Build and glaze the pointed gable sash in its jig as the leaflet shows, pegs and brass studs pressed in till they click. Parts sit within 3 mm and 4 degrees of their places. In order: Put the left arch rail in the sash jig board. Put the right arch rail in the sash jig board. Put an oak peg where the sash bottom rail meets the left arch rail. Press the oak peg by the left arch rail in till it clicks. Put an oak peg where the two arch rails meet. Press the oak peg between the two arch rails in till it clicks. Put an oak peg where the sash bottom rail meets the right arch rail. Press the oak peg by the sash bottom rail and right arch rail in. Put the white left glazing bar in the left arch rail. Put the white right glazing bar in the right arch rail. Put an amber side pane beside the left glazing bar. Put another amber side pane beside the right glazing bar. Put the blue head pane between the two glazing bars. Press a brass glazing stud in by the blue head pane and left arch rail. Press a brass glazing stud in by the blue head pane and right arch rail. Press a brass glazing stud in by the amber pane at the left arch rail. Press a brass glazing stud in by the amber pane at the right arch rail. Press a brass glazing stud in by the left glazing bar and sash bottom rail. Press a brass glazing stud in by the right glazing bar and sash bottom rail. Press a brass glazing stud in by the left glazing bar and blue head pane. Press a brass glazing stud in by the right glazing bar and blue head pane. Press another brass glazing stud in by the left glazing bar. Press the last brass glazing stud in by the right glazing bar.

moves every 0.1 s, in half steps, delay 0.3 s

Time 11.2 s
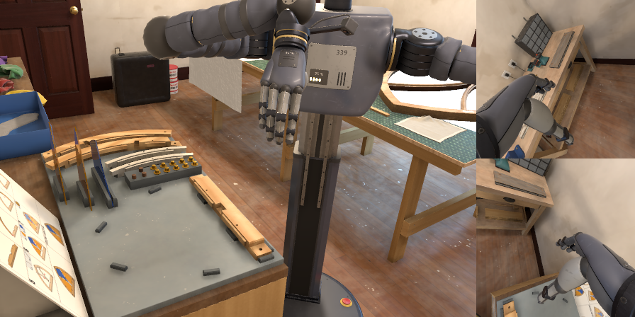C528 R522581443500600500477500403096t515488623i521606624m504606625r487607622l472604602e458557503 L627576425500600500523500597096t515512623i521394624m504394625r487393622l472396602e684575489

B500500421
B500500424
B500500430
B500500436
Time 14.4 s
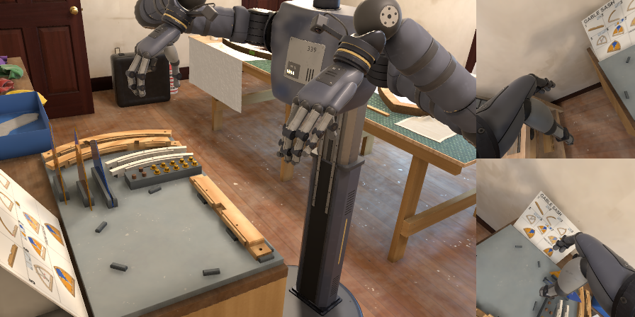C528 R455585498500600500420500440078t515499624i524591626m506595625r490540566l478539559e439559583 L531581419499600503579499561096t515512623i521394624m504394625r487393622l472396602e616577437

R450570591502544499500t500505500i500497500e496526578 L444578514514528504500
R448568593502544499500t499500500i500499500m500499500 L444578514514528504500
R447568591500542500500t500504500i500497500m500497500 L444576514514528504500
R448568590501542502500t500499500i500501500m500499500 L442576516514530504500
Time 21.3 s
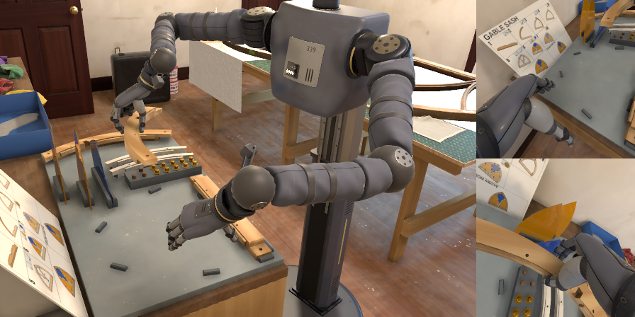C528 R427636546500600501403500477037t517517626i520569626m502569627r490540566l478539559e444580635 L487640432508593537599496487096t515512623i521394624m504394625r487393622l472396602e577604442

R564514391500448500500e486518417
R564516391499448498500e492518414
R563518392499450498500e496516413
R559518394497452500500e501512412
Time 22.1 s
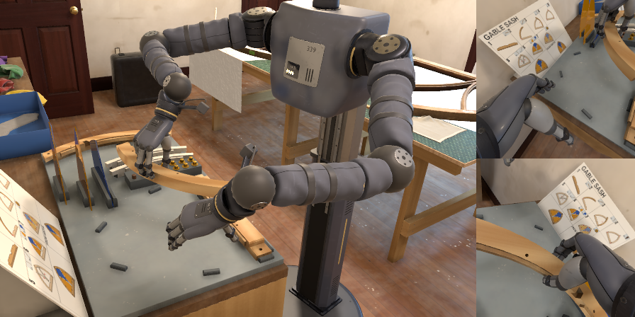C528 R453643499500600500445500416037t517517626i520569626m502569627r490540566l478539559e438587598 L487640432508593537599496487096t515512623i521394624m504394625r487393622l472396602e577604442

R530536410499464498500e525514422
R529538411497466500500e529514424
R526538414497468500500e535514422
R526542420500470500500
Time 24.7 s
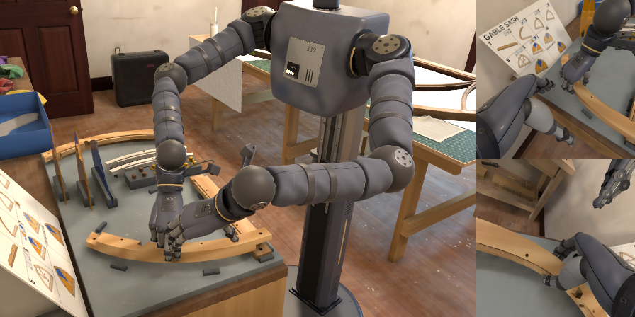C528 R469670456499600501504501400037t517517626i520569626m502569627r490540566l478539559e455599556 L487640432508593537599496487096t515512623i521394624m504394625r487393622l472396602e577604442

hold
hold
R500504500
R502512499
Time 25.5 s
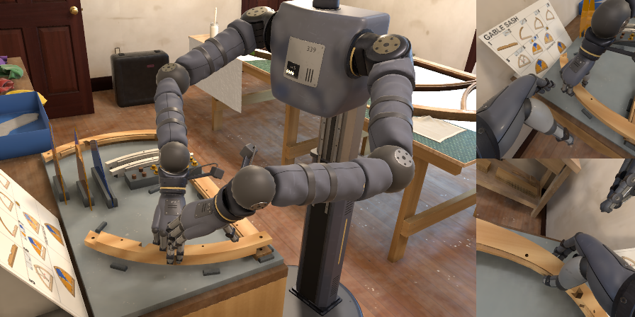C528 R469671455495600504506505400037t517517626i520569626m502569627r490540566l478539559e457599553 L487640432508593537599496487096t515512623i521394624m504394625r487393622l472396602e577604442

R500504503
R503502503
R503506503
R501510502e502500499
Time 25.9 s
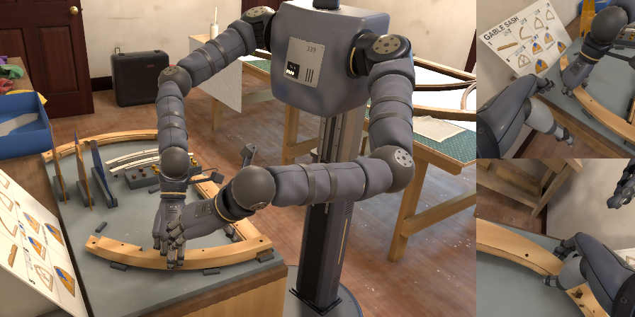C528 R469674455495600504507505400037t517517626i520569626m502569627r490540566l478539559e459601553 L487640432508593537599496487096t515512623i521394624m504394625r487393622l472396602e577604442

R501512502e503500500
R500508500e503500500
R500504500
hold
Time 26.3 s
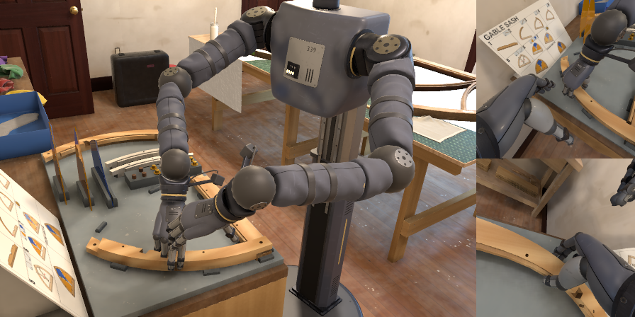C528 R470675455495600504507505400037t517517626i520569626m502569627r490540566l478539559e459601553 L487640432508593537599496487096t515512623i521394624m504394625r487393622l472396602e577604442

hold
hold
Rt497486498i500511500m499511500
Rt496480497i499511500m500510500
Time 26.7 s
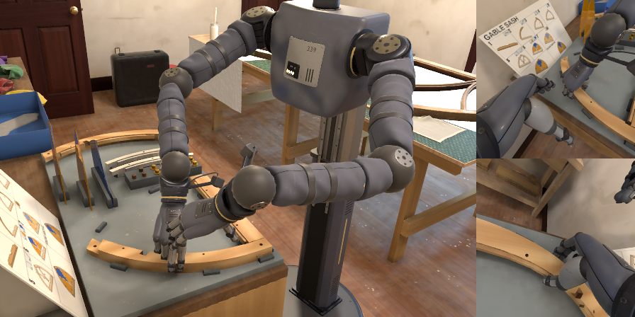C528 R470677455495600504506505400037t517517626i520569626m502569627r490540566l478539559e459602552 L487639432508593537599496487096t515512623i521394624m504394625r487393622l472396602e577604442

Rt496480497i499511500m500510500
R501502502t498491498i500509499m501506499
Rt500506500i501503500m501502499
R501500502499500498500t501512501i501500500
Rt501512501i501498500m501499499
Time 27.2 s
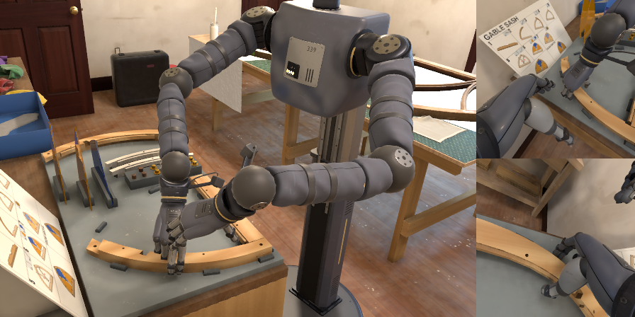C528 R470677455495600504506505400063t514501624i519579626m502578627r490540566l478539559e459602552 L487640432508593537599496487096t515512623i521394624m504394625r487393622l472396602e577604442

Rt501508500
hold
hold
Rt500501500
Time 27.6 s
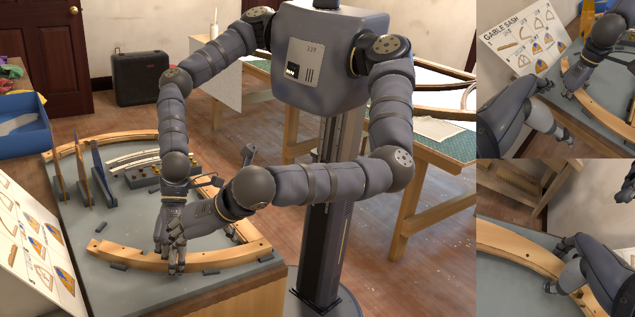C528 R470677455495600504507504400055t514510624i521581625m503580626r490540566l478539559e459602553 L487640432508593537599496487096t515512623i521394624m504394625r487393622l472396602e577604442

hold
R500496500t501499500i503501500m503502500
R500480500
R497460503
R490438519500506500500
R483426541500514500500
R468444576500526500500
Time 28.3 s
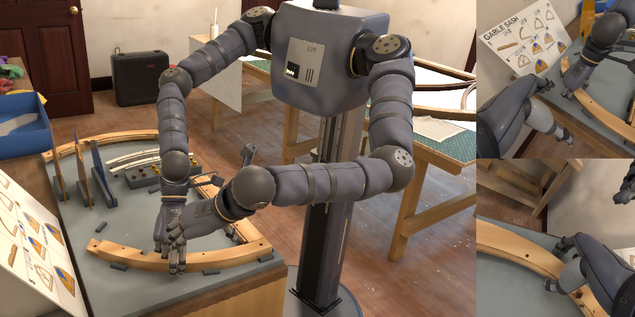C528 R470676455495600504507504400053t515513624i522581625m505581625r490540566l478539559e459601553 L487640432508593537599496487096t515512623i521394624m504394625r487393622l472396602e577604442

R456470605499536498500e442482598
R448484620499542498500e448490611
R446486621499544498500e459496615
R449490621499544498500e471498616
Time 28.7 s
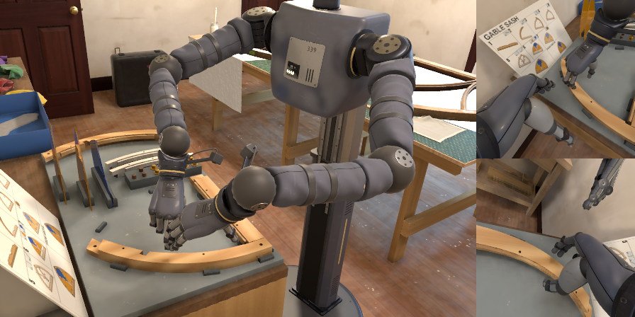C528 R466662464495600504496504400055t515512624i524581625m507582625r490540566l478539559e449595562 L487640432508593537599496487096t515512623i521394624m504394625r487393622l472396602e577604442

R449490621499544498500e479496613
R449490621499542498500e488494611
R447490622499542498500e496492612
R447488622499544498500e504486608
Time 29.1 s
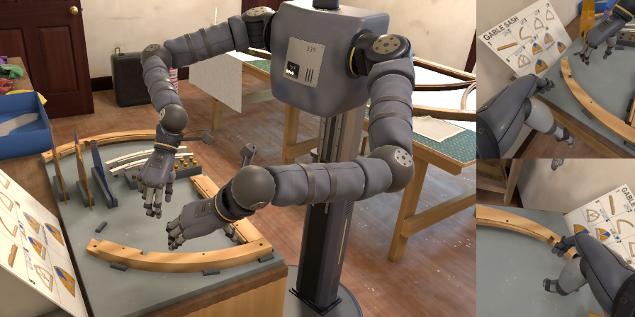C528 R455659489497600502465501406055t515512624i524581625m507582625r490540566l478539559e441594587 L487639432508593537599496487096t515512623i521394624m504394625r487393622l472396602e577604442

R447488622500544497500e510480606
R449492621500544497500e515476603
R446494621499546498500
R443496618497550500500
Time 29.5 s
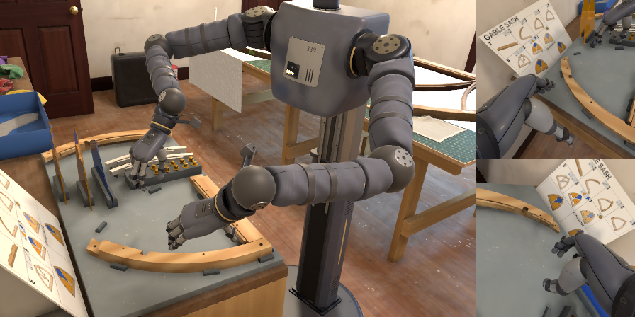C528 R444656515498600501438499422055t515512624i524581625m507582625r490540566l478539559e439591611 L487639432508593537599496487096t515512623i521394624m504394625r487393622l472396602e577604442

R441500618497554500500
R439506616496558501500
R437512613496560501500
R436516609494564502500
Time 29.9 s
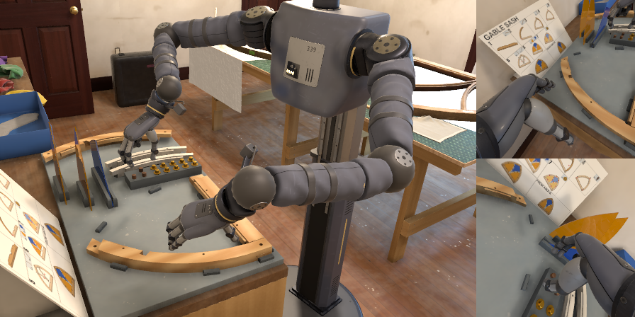C528 R433654541500600499415499448055t515512624i524581625m507582625r490540566l478539559e444587633 L487639432508593537599496487096t515512623i521394624m504394625r487393622l472396602e577604442

R436516606494566502500
R436518606494564502500
R434518605494564502500
R437518605491566502500
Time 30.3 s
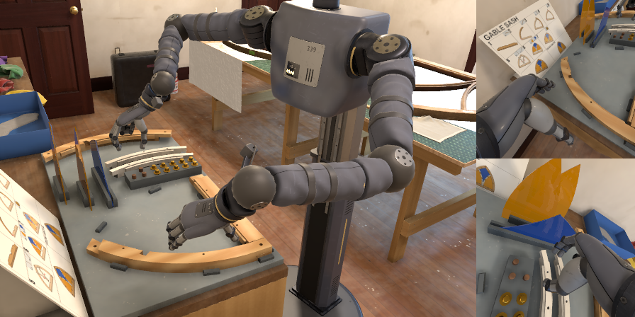C528 R419656565498600495401497490055t515512624i524581625m507582625r490540566l478539559e451582646 L487639432508593537599496487096t515512623i521394624m504394625r487393622l472396602e577604442

R437520605491566502500
R436518603494564502500
R438518602494564502500
R442516595494560502500e496498495
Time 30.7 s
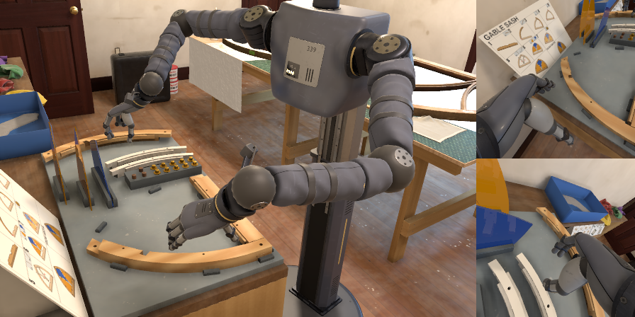C528 R405660587493599492407497538055t515512624i524581625m507582625r490540566l478539559e455580652 L487639432508593537599496487096t515512623i521394624m504394625r487393622l472396602e577604442

R449514584494554502500e492500491
R460510561496540501500
R474508541498526501500
R489502520
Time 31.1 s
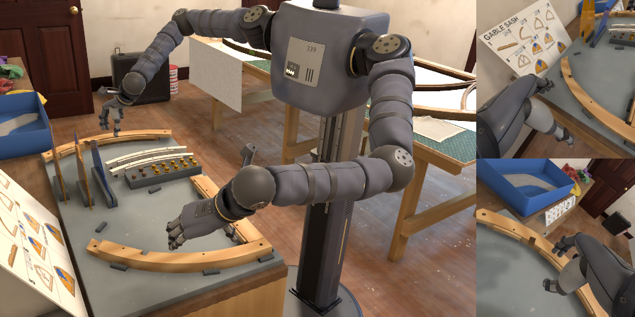C528 R392664609487599491435499576055t515512624i524581625m507582625r490540566l478539559e455579653 L487639432508593537599496487096t515512623i521394624m504394625r487393622l472396602e577604442

R498500507500504500500
hold
hold
hold
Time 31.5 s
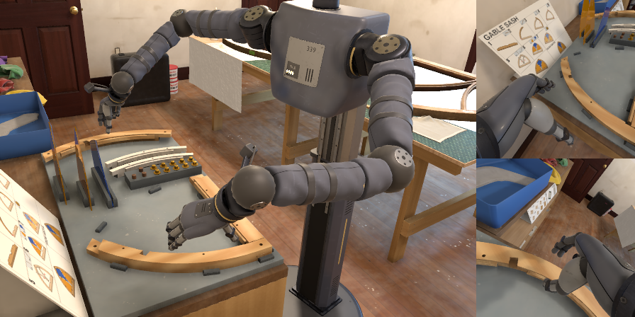C528 R386666619485598492452500588055t515512624i524581625m507582625r490540566l478539559e454580652 L487640432508593537599496487096t515512623i521394624m504394625r487393622l472396602e577604442

hold
hold
R502500499
hold
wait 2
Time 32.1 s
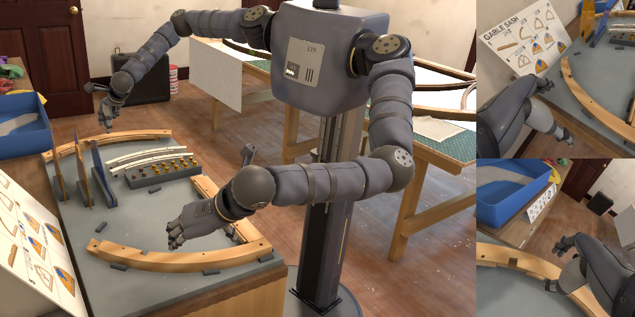C528 R386666619485598492453500588055t515512624i524581625m507582625r490540566l478539559e454580652 L487639432508593537599496487096t515512623i521394624m504394625r487393622l472396602e577604442

R500514500
R500528500
R502540499
R500542500
R500536500
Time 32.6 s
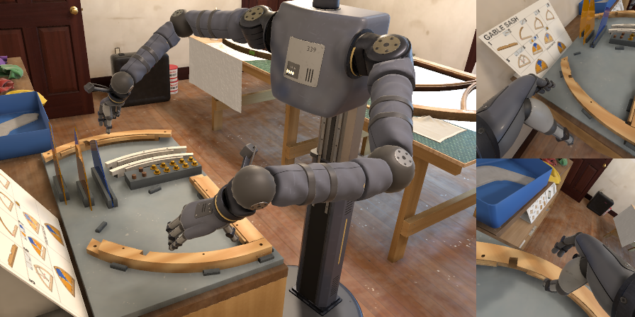C528 R386667619485598492453500588055t515512624i524581625m507582625r490540566l478539559e454580651 L487639432508593537599496487096t515512623i521394624m504394625r487393622l472396602e577604442

R500528500
R501514502
hold
hold
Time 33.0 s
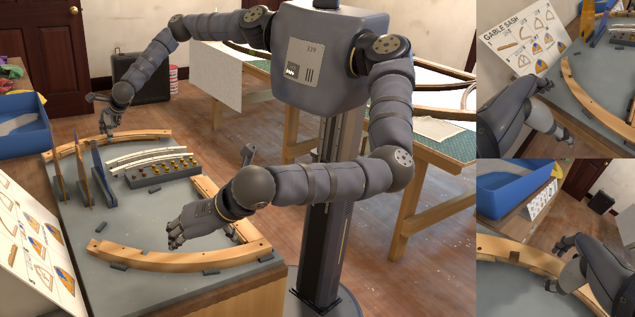C528 R386676619485599491453500588055t515512624i524581625m507582625r490540566l478539559e453584648 L487640432508593537599496487096t515512623i521394624m504394625r487393622l472396602e577604442

R502500499
Rt501509500i497492500m497492500
Rt501513500i497490500m497490500
R500500500i498490500m498489500
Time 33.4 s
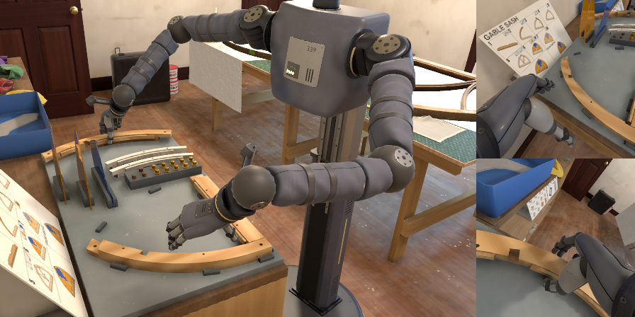C528 R386677619485598491453500588055t515512624i524581625m507582625r490540566l478539559e452585648 L487639432508593537599496487096t515512623i521394624m504394625r487393622l472396602e577604442

Rt501508500i500493500m500493500
Rt501511500i500491500m500492500
Rt502515499i500490500m500489499
Rt502520498i499488499m500488498
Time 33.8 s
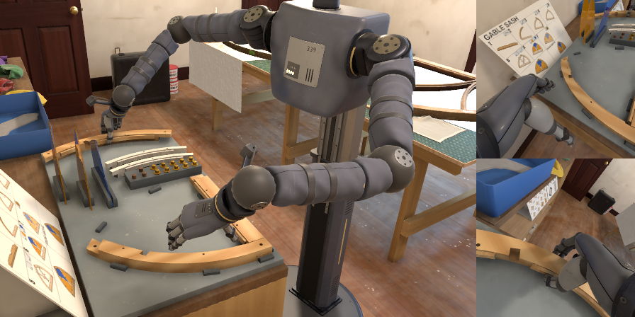C528 R386677619485598492453500588039t516520625i521573626m504573626r490540566l478539559e452585648 L487639432508593537599496487096t515512623i521394624m504394625r487393622l472396602e577604442

Rt503524495i499485497m501486496
Rt502524495i499486497m501485495
Ri499488497
hold
hold
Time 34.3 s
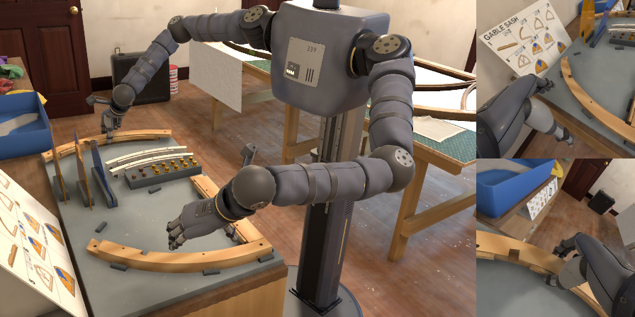C528 R386677619485598492453500588037t516520626i521571627m504571627r490540566l478539559e452585648 L487639432508593537599496487096t515512623i521394624m504394625r487393622l472396602e577604442

R500484497
R502462499
R505430496501494502500
R516404491500486500500
R534392481500472500500
R549388471500458500500
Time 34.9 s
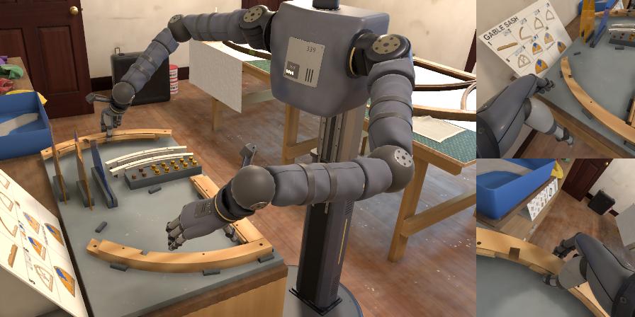C528 R386674619485599492453500588036t518519626i521571627m504570627r490540566l478539559e453583649 L487640432508593537599496487096t515512623i521394624m504394625r487393622l472396602e577604442

R557392461500450500500
R559398452499450498500
R560416432499454498500
R560436411498460501500
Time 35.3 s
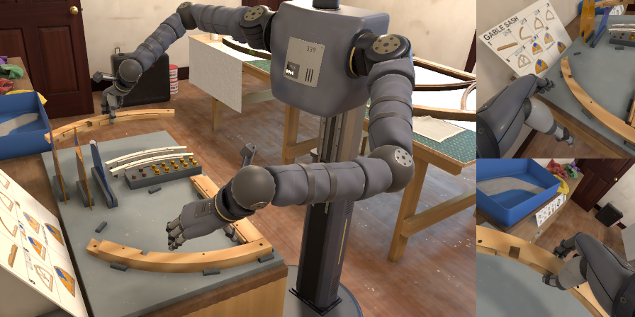C528 R393653615487599489436500577036t518519626i521571627m504570627r490540566l478539559e460573659 L487639432508593537599496487096t515512623i521394624m504394625r487393622l472396602e577604442

R557466395500470500500
R552488383499478498500
R547504380499484498500
R545512381499488498500e433548423
